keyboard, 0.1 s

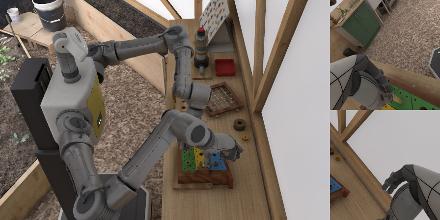R 115 925 732, 0 100 0, 95 0 32, 66, tips 12 10 134, 25 92 135, 7 92 135, -11 43 71. L 12 1113 968, 9 99 7, 58 -11 80, 2, tips 17 -41 134, 25 -56 135, 7 -61 135, -11 -46 60. Base. Camera 1268, -5 69 73, 100 7 0

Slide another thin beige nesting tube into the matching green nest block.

L> f2 x2 thumb -1 0 0
